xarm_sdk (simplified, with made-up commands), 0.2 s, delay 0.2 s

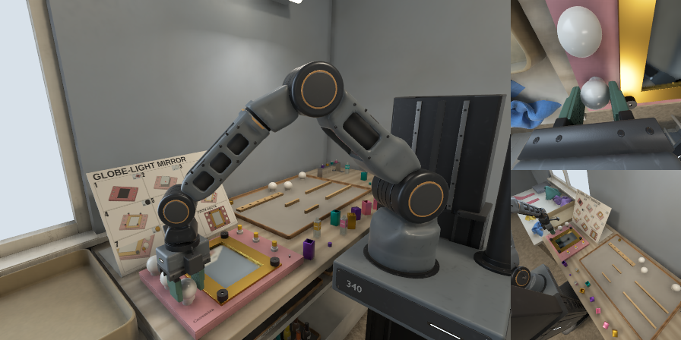R 458 -288 64, 1 0 -100, -100 -1 -1, 41. Base. Camera 686 181 450, -66 -70 -25, -72 69 -3
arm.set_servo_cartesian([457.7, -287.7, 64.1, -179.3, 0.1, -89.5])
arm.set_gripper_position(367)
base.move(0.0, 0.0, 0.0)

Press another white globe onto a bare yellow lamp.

arm.set_servo_cartesian([458.5, -288.3, 40.6, -179.8, 0.2, -89.6])
arm.set_gripper_position(286)
base.move(0.1, 0.0, 0.0)
